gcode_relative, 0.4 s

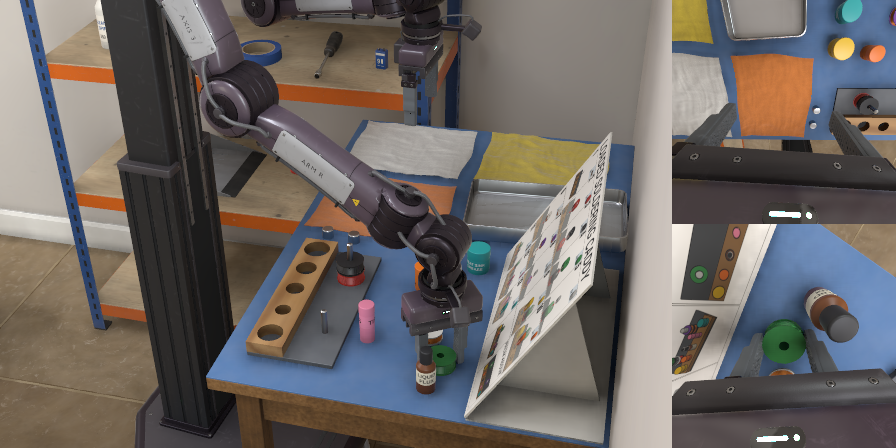R 512 -279 797, 0 0 -100, -79 -61 0, 47. L 360 107 1023, 0 0 -100, 0 -100 0, 110. Base. Camera 809 -1360 1755, -33 78 -54, 93 37 -4

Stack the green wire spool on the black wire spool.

T1 G91 G1 X-1.0 Y-0.3 Z8.0 A0.0 B0.0 C0.0 S44.8
